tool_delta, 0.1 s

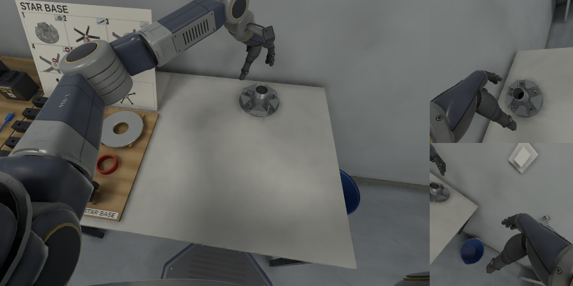R 488 258 288, 0 100 0, 16 0 99, 96, tips 15 -12 123, 21 106 124, 4 106 125, -13 107 122, -28 104 102. L 127 430 537, 1 100 -5, -78 -2 -62, 96, tips 15 12 123, 24 -105 124, 6 -106 125, -10 -40 66, -21 -39 60. Base. Head 9 58. Camera 571, 0 85 53, 100 0 0

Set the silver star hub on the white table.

R500500500 L515483504502497503500t500500500i499500500r500500500l500500500 B500500500
